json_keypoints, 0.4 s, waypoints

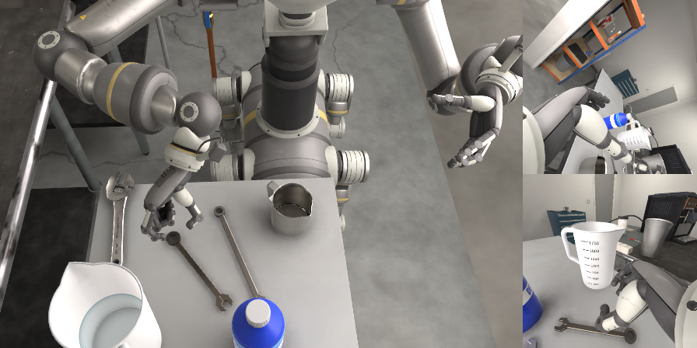R 651 -247 121, 57 22 -79, 42 -90 5, 22, tips 13 15 91, 13 63 92, 5 37 63, -9 33 56, -18 32 50. L 562 180 269, 26 -96 8, -92 -22 33, 81, tips 13 10 103, 18 -89 104, 3 -89 105, -11 -90 102, -24 -88 86. Camera 1018 -126 858, -55 3 -84, 4 100 0
{"right": {"points": [582.5, -273.4, 216.4, 641.9, -227.5, 120.4, 659.8, -265.8, 122.5], "thumb": [13.2, 15.0, 90.9], "index": [13.4, 63.2, 91.7], "middle": [5.3, 36.6, 62.6], "ring": [-8.6, 33.2, 56.0], "little": [-18.2, 32.5, 50.4]}, "left": {"points": [530.5, 295.9, 259.3, 515.6, 169.3, 285.2, 608.0, 191.6, 252.3], "thumb": [12.6, 10.3, 103.3], "index": [17.8, -89.0, 104.3], "middle": [3.3, -89.5, 105.3], "ring": [-10.6, -90.1, 102.1], "little": [-23.6, -87.9, 85.7]}}

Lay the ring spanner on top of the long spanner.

{"right": {"points": [605.2, -259.2, 171.8, 654.8, -217.6, 68.9, 674.6, -249.9, 72.4], "thumb": [14.0, 17.0, 91.0], "index": [14.4, 58.2, 91.7], "middle": [5.1, 36.5, 62.8], "ring": [-8.6, 33.3, 56.4], "little": [-18.0, 32.5, 50.4]}}
